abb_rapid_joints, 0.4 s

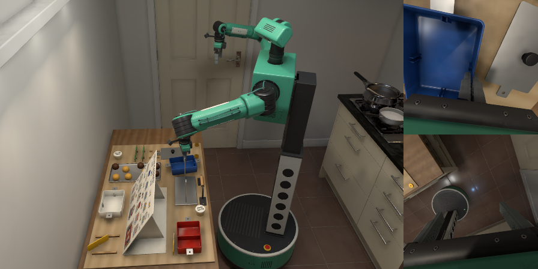R joints 106 79 -87 122 -77 104 -135, 432 -402 453, 0 0 -100, 0 -100 0, 110. L joints 80 35 -124 102 71 -54 105, 495 179 41, 0 0 -100, 48 -88 0, 3. Torso joints 829. Base. Camera 33 1667 1308, 19 -80 -57, -97 -25 2
T_ROB_R: MoveAbsJ [106.1,79.2,-86.6,122.3,-77.0,104.5,-135.1], vmax, fine, tool0;
T_ROB_R: g_MoveTo 110.0;
T_ROB_L: MoveAbsJ [80.4,34.7,-123.7,102.1,70.9,-54.1,104.8], vmax, fine, tool0;
T_ROB_L: g_MoveTo 2.6;
Set_torso [829.0];
Set_base [0.0,0.0,0.0];

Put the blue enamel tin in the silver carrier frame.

T_ROB_R: MoveAbsJ [106.1,79.2,-86.6,122.4,-76.9,104.5,-135.1], vmax, fine, tool0;
T_ROB_L: MoveAbsJ [88.5,38.7,-121.4,110.5,75.6,-60.0,110.0], vmax, fine, tool0;
T_ROB_L: g_MoveTo 0.4;
